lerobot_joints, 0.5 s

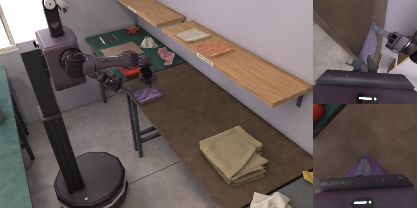R joints 78 -1 -117 54 -40 1 101, 589 80 18, 24 28 -93, 76 -65 0, 0. L joints 31 58 -96 106 28 -5 -42, 433 98 30, 67 -62 -41, 30 -27 91, 14. Torso joints 766. Base. Camera -120 -1565 1176, 33 73 -59, 89 -46 -7
{"right_j1.pos": 78.4, "right_j2.pos": -1.2, "right_j3.pos": -116.9, "right_j4.pos": 54.4, "right_j5.pos": -39.9, "right_j6.pos": 1.2, "right_j7.pos": 101.1, "right_grip.pos": 0, "left_j1.pos": 31.1, "left_j2.pos": 58.4, "left_j3.pos": -95.9, "left_j4.pos": 105.6, "left_j5.pos": 27.7, "left_j6.pos": -4.7, "left_j7.pos": -42.1, "left_grip.pos": 13, "t1.pos": 765.7, "forward.pos": 0.0, "left.pos": 0.0, "turn_left.pos": 0.0}

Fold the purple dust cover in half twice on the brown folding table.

{"right_j1.pos": 80.8, "right_j2.pos": 1.0, "right_j3.pos": -115.2, "right_j4.pos": 58.9, "right_j5.pos": -42.0, "right_j6.pos": 0.2, "right_j7.pos": 102.1, "right_grip.pos": 13, "left_j1.pos": 30.5, "left_j2.pos": 60.1, "left_j3.pos": -96.2, "left_j4.pos": 107.4, "left_j5.pos": 28.3, "left_j6.pos": -4.4, "left_j7.pos": -42.7, "left_grip.pos": 13, "t1.pos": 765.7, "forward.pos": 0.3, "left.pos": 0.2, "turn_left.pos": 0.0}
